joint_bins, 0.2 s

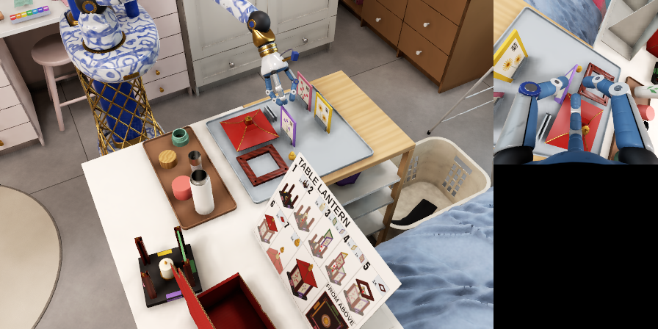R joints -69 76 -65 57 43 37 120, 681 422 166, 70 0 -72, -1 -100 0, 27, tips 0 -21 146, 18 10 146, -19 11 146. Torso joints 590. Base. Camera 1686 -167 1195, -60 26 -75, 45 89 -4

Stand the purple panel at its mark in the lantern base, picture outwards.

127 130 126 125 127 129 133 48 128 128 128 128 128 128 128 128 128 128 128 128 128
